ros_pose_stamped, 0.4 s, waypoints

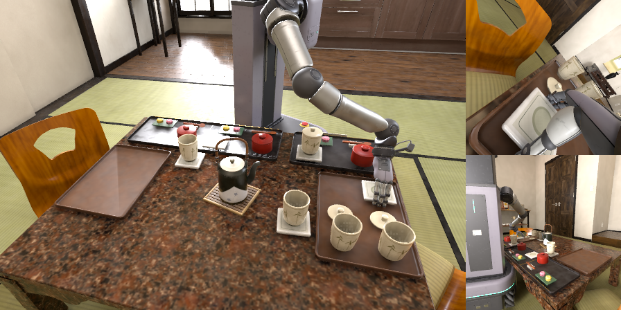R 538 -244 340, 0 0 -100, 42 -91 0, 81, tips 13 -15 101, 18 93 102, 4 93 104, -10 93 100. Base. Camera 632 -1063 996, -53 61 -58, 77 64 -3
pose: {position: {x: 0.5381, y: -0.2442, z: 0.3403}, orientation: {x: 0.976, y: 0.216, z: -0.001, w: 0.000}}
gripper: {position: 0.0806}
thumb: {thumb_x: 0.0126, thumb_y: -0.0154, thumb_z: 0.1011}
index: {index_x: 0.0178, index_y: 0.0932, index_z: 0.1023}
middle: {middle_x: 0.0037, middle_y: 0.0932, middle_z: 0.1036}
ring: {ring_x: -0.0101, ring_y: 0.0933, ring_z: 0.1005}
base: {forward: 0.0000, left: 0.0000, turn_left: 0.000}

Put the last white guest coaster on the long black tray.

pose: {position: {x: 0.5381, y: -0.2441, z: 0.3403}, orientation: {x: 0.976, y: 0.216, z: -0.001, w: 0.000}}
gripper: {position: 0.0780}
thumb: {thumb_x: 0.0127, thumb_y: -0.0081, thumb_z: 0.1029}
index: {index_x: 0.0179, index_y: 0.0884, index_z: 0.1041}
middle: {middle_x: 0.0037, middle_y: 0.0896, middle_z: 0.1045}
ring: {ring_x: -0.0101, ring_y: 0.0896, ring_z: 0.1015}
base: {forward: 0.0000, left: 0.0001, turn_left: 0.000}
